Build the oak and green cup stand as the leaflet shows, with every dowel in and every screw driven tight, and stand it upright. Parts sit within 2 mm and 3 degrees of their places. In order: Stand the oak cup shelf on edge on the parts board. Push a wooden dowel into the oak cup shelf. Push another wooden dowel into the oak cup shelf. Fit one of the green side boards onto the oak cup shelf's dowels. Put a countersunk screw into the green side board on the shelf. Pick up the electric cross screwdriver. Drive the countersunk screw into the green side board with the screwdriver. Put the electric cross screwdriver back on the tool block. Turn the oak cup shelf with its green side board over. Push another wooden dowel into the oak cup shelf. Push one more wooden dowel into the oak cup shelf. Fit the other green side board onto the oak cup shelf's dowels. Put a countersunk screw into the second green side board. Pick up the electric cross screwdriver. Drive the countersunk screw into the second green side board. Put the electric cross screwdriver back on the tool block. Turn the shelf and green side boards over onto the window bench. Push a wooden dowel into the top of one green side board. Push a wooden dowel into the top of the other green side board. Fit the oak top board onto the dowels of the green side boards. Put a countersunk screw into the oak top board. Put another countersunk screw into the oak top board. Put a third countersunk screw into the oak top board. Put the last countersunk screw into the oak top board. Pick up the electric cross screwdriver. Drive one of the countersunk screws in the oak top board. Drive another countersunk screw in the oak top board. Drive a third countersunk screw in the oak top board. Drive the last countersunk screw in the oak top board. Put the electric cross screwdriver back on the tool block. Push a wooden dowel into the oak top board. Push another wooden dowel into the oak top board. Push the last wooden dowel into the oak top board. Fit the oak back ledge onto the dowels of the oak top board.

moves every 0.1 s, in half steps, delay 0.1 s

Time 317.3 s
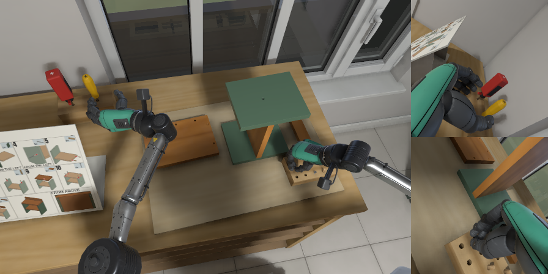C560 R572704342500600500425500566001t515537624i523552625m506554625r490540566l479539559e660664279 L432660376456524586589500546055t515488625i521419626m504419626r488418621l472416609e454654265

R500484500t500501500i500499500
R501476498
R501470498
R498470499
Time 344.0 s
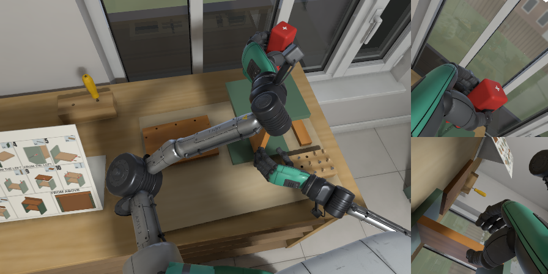C560 R548683343478519596403500477045t515517625i521577626m504576625r488577622l472579609e654673260 L543608373564524573575502434038t515481625i520429625m504428626r489428621l472432609e462646309

hold
hold
hold
L500504500t500481495i501509498m500505498r499502500l501501500
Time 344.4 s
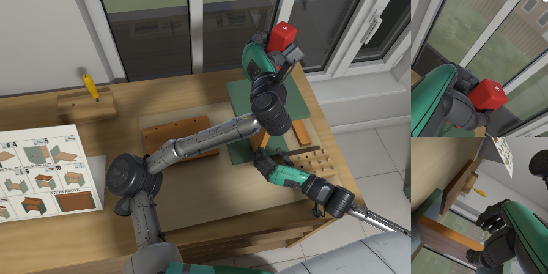C560 R548683344478519596403500477045t515517625i521577626m504576625r488577622l472579609e654673260 L543608373564524573575502434038t515481625i520429625m504428626r489428621l472432609e462646309

L500506500t500476494i500512497m500506498
L500508500r499503499
L500510500l500501500
L502512501i500513497r500503499
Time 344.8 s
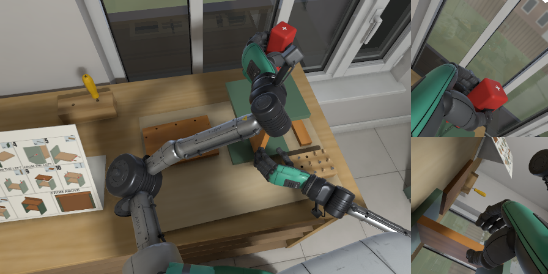C560 R548683343478519596403500477045t515517625i521577626m504576625r488577622l472579609e654673260 L543608373564524573575502434037t516481625i521429625m504429625r488428621l473432609e462646309

L502512501
L501514503
L502516504
L502514504
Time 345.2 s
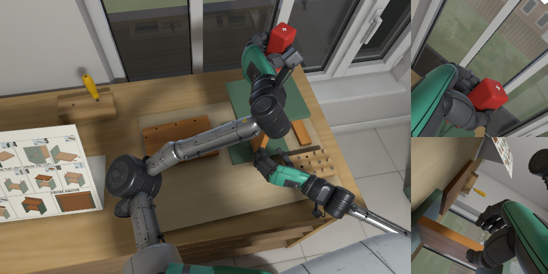C560 R548683343478519596403500477045t515517625i521577626m504576625r488577622l472579609e654673260 L542609373564523573575502434037t517481625i522429625m505429625r488429621l473432609e462647308

hold
Lt497476494r500502500l499501500
hold
Lt497474493m500507499
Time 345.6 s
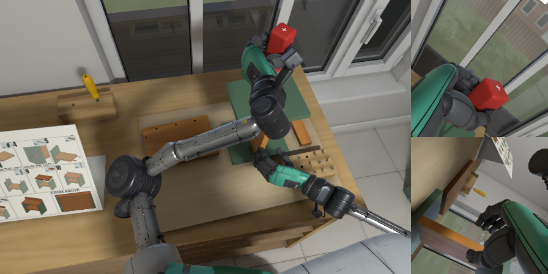C560 R548683343478519596403500477045t515517625i521577626m504576625r488577622l472579609e654673260 L543609373564523573575503434037t517481625i522429625m505429625r488429621l473432609e462647308

L502516504t499464488i499519495m500509498r500504499l499502500
L502520504t499463487m500510497
L502522504t499462486i498521494m499512497r500505499
L503522507l499502500
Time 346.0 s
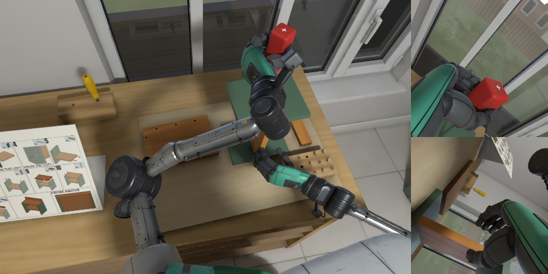C560 R548683343478519596403500477045t515517625i521577626m504576625r488577622l472579609e654673260 L542609372564523574575503434036t517480625i522429625m505429626r488429621l473432609e462647308

L503522507
Lt502462486i499522494m500512496r500504500l500502500
L506522506
L506522506
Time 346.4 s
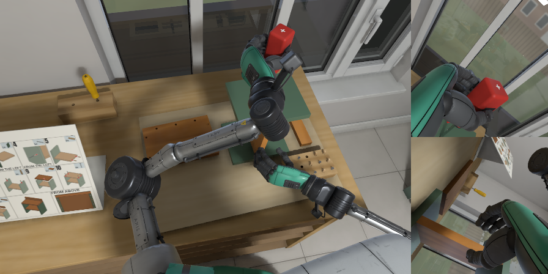C560 R548683343478519596403500477045t515517625i521577626m504576625r488577622l472579609e654673260 L542610372563523574575503434036t517480625i521429625m504429626r488429621l473433609e461648308

hold
hold
L506520506
L506520506
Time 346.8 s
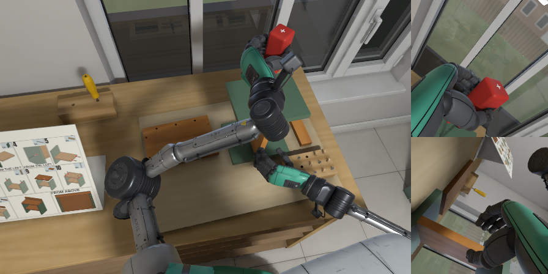C560 R548683343478519596403500477045t515517625i521577626m504576625r488577622l472579609e654673260 L542610373563523574575503434036t519480625i522429626m505429626r488429622l474433609e461648308

hold
L505520503
L505522503
hold
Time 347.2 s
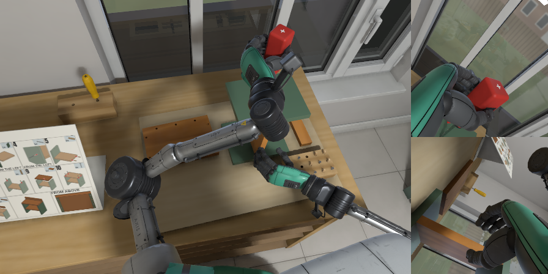C560 R548683343478519596403500477045t515517625i521577626m504576625r488577622l472579609e654673260 L542610373563523574576503435036t519480625i522429626m505429626r488429622l474433609e461648308

Lr500505499l499502500
hold
L506522506
hold
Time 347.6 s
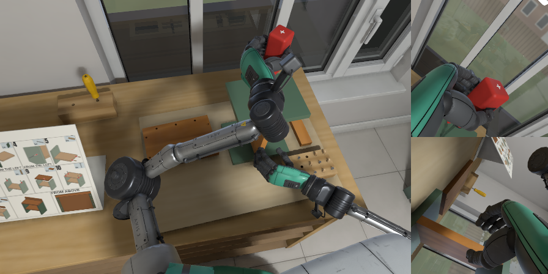C560 R548683343478519596403500477045t515517625i521577626m504576625r488577622l472579609e654673260 L542611372563523574576504435036t519480625i522429626m505429625r488429622l474433609e461648308

hold
hold
hold
L507524504t501456482i498525492m500513496r500505499l499502500
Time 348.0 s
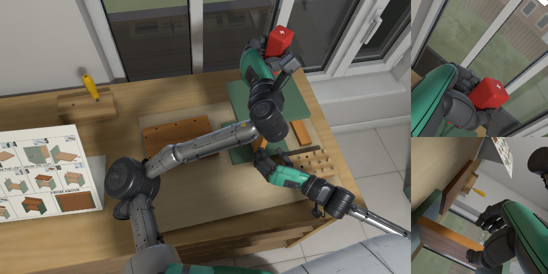C560 R548683343478519596403500477045t515517625i521577626m504576625r488577622l472579609e654673260 L542611373563523574576504435036t519480625i522429626m505429625r488430621l474434609e461648308

L507526504t502453479i498527491m500515495r500506499l499503500
L507528504t502452478
hold
hold
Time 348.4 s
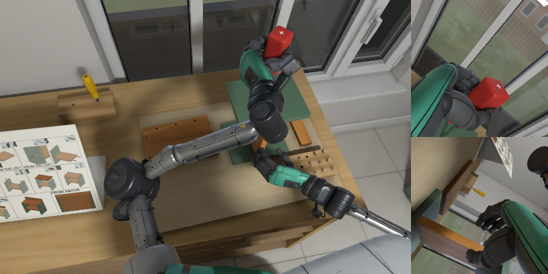C560 R548683343478519596403500477045t515517625i521577626m504576625r488577622l472579609e654673260 L542611372563522574576504435035t520480625i522429625m505429625r488430621l474434609e461649308

L509528508
hold
hold
hold
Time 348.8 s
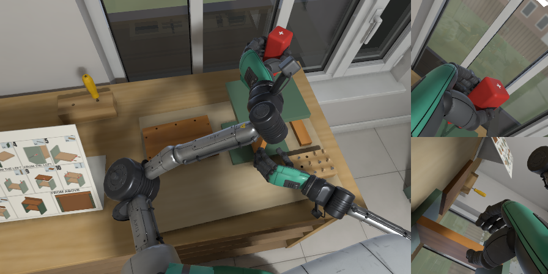C560 R548683343478519596403500477045t515517625i521577626m504576625r488577622l472579609e654673260 L542612372563522575576504435035t520479625i522429626m505429625r488430622l474434609e461649307

hold
L510526507
L508526505
L508526505
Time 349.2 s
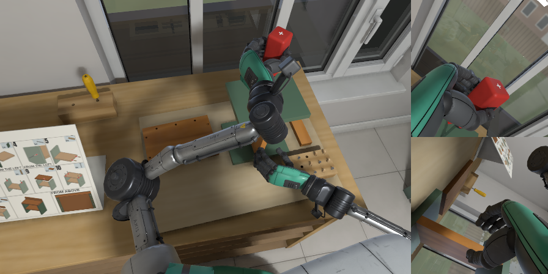C560 R548683343478519596403500477045t515517625i521577626m504576625r488577622l472579609e654673260 L542612372563523575576504435035t520479625i522429626m505429625r488430622l474434609e461649307

hold
L510526507
L510526507
hold
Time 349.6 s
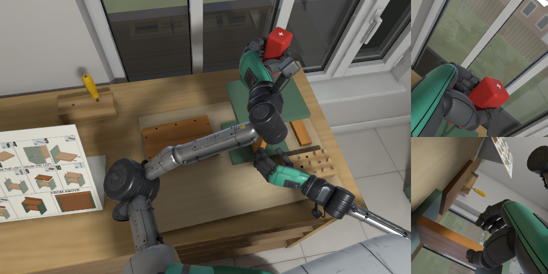C560 R548683343478519596403500477045t515517625i521577626m504576625r488577622l472579609e654673260 L542612372563523575576504435035t520480625i522429625m505430625r488430622l474434609e461649307

L508528505
hold
hold
hold
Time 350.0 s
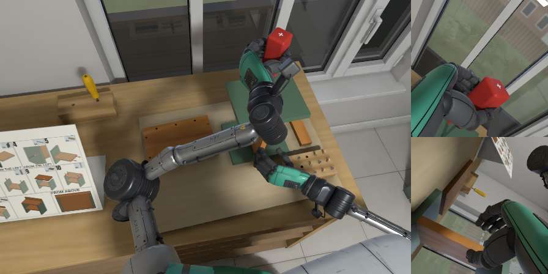C560 R548683343478519596403500477045t515517625i521577626m504576625r488577622l472579609e654673260 L542613372563523575576504435035t520480625i522429625m505430625r488430622l474434609e461649307

L510528507
hold
hold
hold
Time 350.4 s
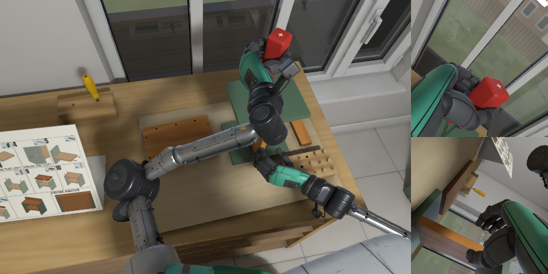C560 R548683343478519596403500477045t515517625i521577626m504576625r488577622l472579609e654673260 L542613372562522575576504435035t520480625i522429625m505430625r488430622l474435609e461650307

L509528508
hold
hold
L510528507
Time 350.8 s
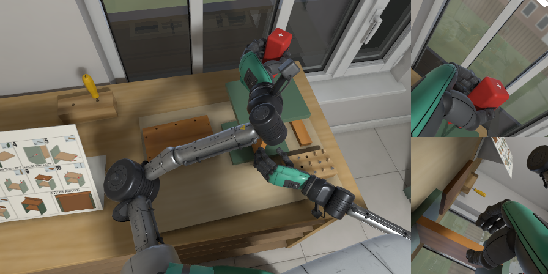C560 R548683343478519596403500477045t515517625i521577626m504576625r488577622l472579609e654673260 L542613372562522575576504435035t520480625i522429625m505430625r488430622l474435609e461650307

hold
hold
L508530505
hold
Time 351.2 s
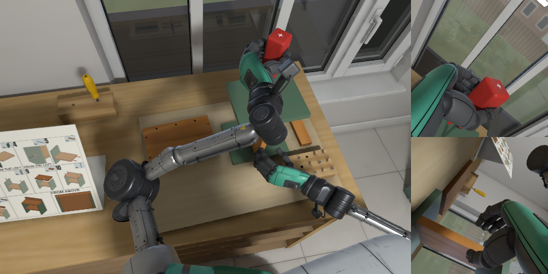C560 R548683343478519596403500477045t515517625i521577626m504576625r488577622l472579609e654673260 L542613372562523575576504435035t520480625i522429625m505430625r488430622l474435609e461650307

hold
hold
hold
hold
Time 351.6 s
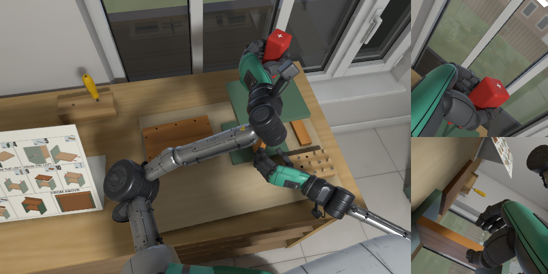C560 R548683343478519596403500477045t515517625i521577626m504576625r488577622l472579609e654673260 L541613372562522575576504435035t521480625i522429625m505430625r488430621l474435609e460650307

hold
hold
hold
hold
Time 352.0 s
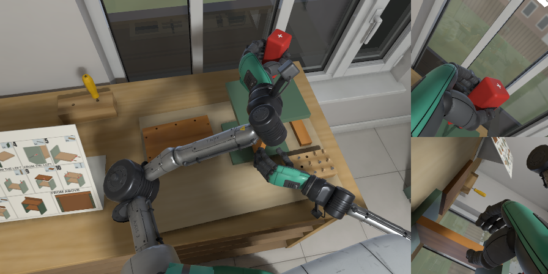C560 R548683343478519596403500477045t515517625i521577626m504576625r488577622l472579609e654673260 L541614372562522575576504435035t521480625i522429625m505430625r488430621l474435609e460650307

hold
hold
hold
hold
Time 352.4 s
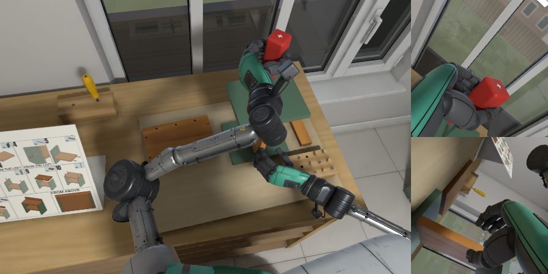C560 R548683343478519596403500477045t515517625i521577626m504576625r488577622l472579609e654673260 L541614372562523575576504435035t520480625i522429625m505430625r488430621l474435609e460650307

L510526507
hold
hold
hold
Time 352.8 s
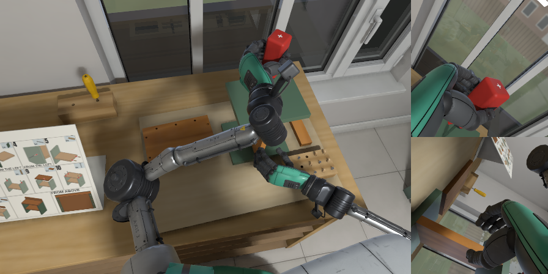C560 R548683343478519596403500477045t515517625i521577626m504576625r488577622l472579609e654673260 L541614372562523575576504435035t520480625i522429625m505430625r488430621l474435609e460650307

hold
hold
hold
hold
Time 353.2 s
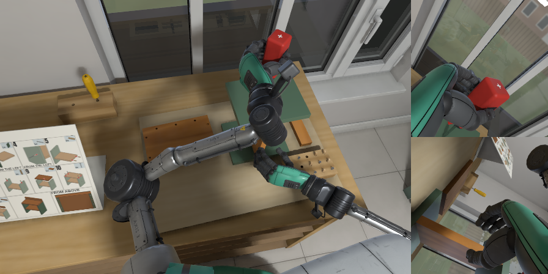C560 R548683343478519596403500477045t515517625i521577626m504576625r488577622l472579609e654673260 L542614372562523575576504435035t520480625i522429625m505430625r488430621l474435609e460650307

hold
hold
hold
hold
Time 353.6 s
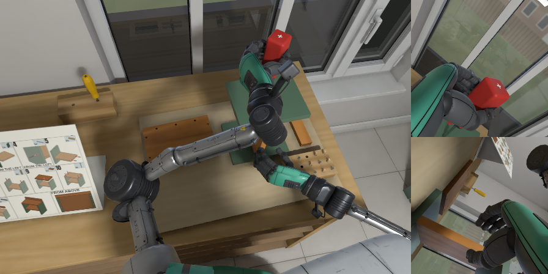C560 R548683343478519596403500477045t515517625i521577626m504576625r488577622l472579609e654673260 L542614372562523575576504435035t520480625i522429625m505430625r488430621l474435609e461650307

hold
hold
hold
hold
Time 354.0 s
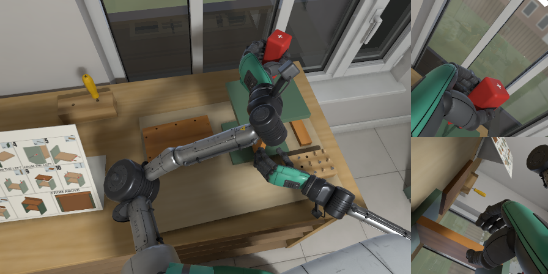C560 R548683343478519596403500477045t515517625i521577626m504576625r488577622l472579609e654673260 L542614372562523575576504435035t520480625i522429625m505430625r488430622l474435609e461650307

hold
hold
hold
hold
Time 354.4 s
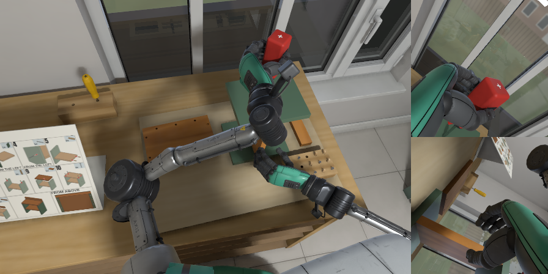C560 R548683343478519596403500477045t515517625i521577626m504576625r488577622l472579609e654673260 L542614372562523575576504435035t520480625i522429625m505430625r488430621l474435609e461650307

hold
hold
hold
hold
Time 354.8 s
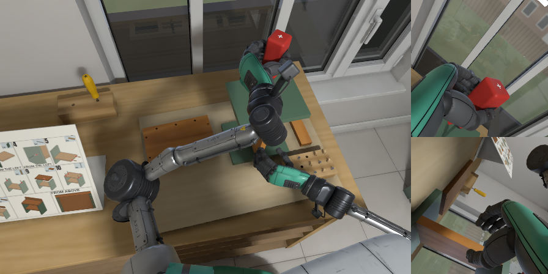C560 R548683343478519596403500477045t515517625i521577626m504576625r488577622l472579609e654673260 L542614372562523575576504435035t520480625i522429625m505430625r488430621l474435609e461650307

hold
hold
hold
hold
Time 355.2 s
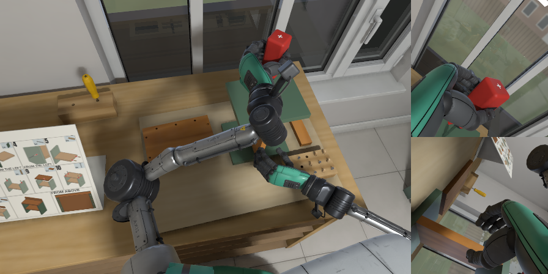C560 R548683343478519596403500477045t515517625i521577626m504576625r488577622l472579609e654673260 L542614372562523575576504435035t520480625i522429625m505430625r488430621l474435609e461650307

hold
hold
hold
hold
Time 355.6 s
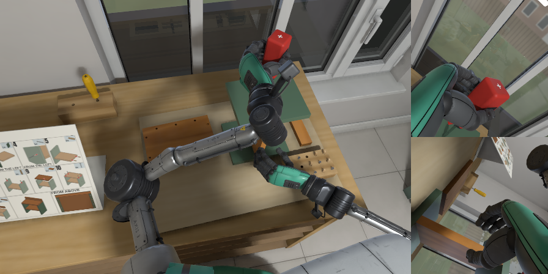C560 R548683343478519596403500477045t515517625i521577626m504576625r488577622l472579609e654673260 L542614372562523575576504435035t520480625i522429625m505430625r488430621l474435609e461650307

hold
hold
L508526505
hold
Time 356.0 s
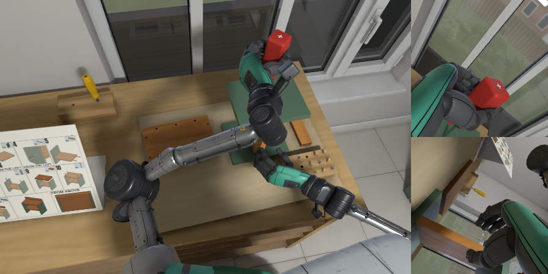C560 R548683343478519596403500477045t515517625i521577626m504576625r488577622l472579609e654673260 L542614372562523575576504435035t521480625i522429625m505430625r488430621l474435609e461650307

hold
hold
hold
hold
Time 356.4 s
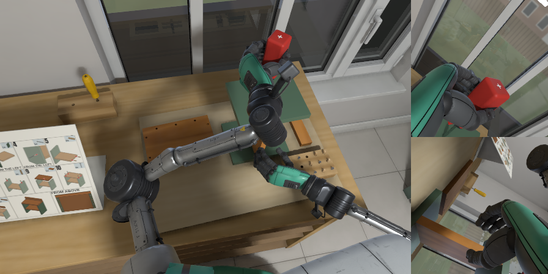C560 R548683343478519596403500477045t515517625i521577626m504576625r488577622l472579609e654673260 L541614372562523575576504435035t521480625i522429625m505430625r488431621l474435609e460650307

L510526507
hold
hold
hold
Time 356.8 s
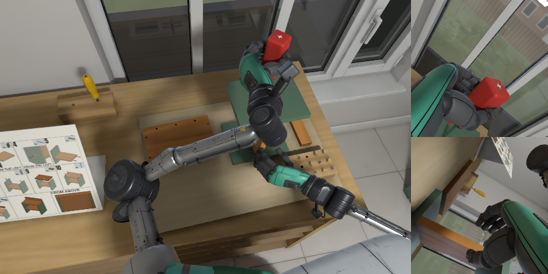C560 R548683343478519596403500477045t515517625i521577626m504576625r488577622l472579609e654673260 L542614372562523575576504435035t521480625i522429625m505430625r488431621l474435609e460650307

Lt501452477i498528490r500506498l499501500
Lt500453479i498527491m499514496
L507514504t499460485i498522494m499511497r500504499
L503500502t498468490i499518496m499509498r500503500l499500500e496492499
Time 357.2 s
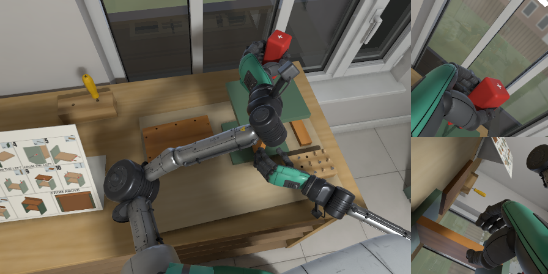C560 R548683343478519596403500477045t515517625i521577626m504576625r488577622l472579609e654673260 L541614372562523575576504436035t521480625i522430625m505430625r488431621l474435609e460650307

L502490501t498472492i499516496m500508498r500502500
L501480498t499475493i499514497m500508498
L501470496t500477494i499513497m500507498r501504499
L499464494t501479495i500512497r501504499
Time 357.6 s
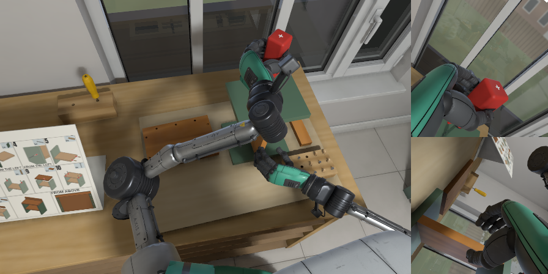C560 R548683344478519596403500477045t515517625i521577626m504576625r488577622l472579609e654673260 L542613373563525573575502434036t517481625i521430626m504429626r487429622l472434609e461648308

L499478497t501480495i500511497m500506498l501502500
Lt501481496r500503499
Li500510498l501501500
L498498499t501481496
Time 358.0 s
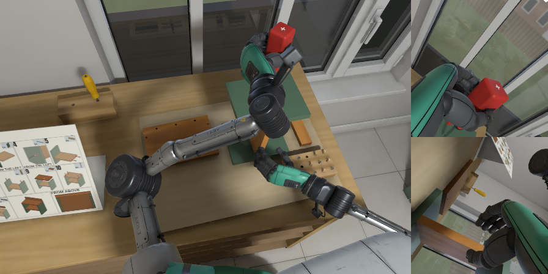C560 R548683343478519596403500477045t515517625i521577626m504576625r488577622l472579609e654673260 L542608372564525573575502434037t518481625i521430625m504430625r487430622l472435609e462646308

L496496499t501481496m501505499r500502500
L475490502498496506500t501482496
L448486506496490514500e472480491
L421496511494486520500e454480482
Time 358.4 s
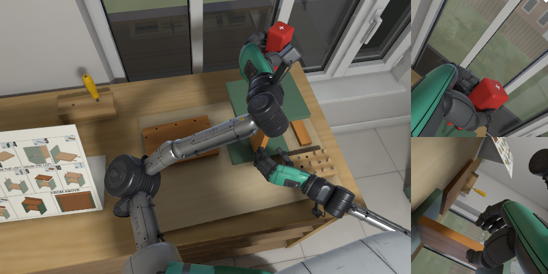C560 R548683344478519596403500477045t515517625i521577626m504576625r488577622l472579609e654673260 L540608373563526573576503435037t518481625i521429626m504430626r487430622l472435609e461646308

L406514515495484523500r501503499e445490474
L401524516495484526500e442498469
L401526516492482526500e441498466
L402526515492482526500e451496465
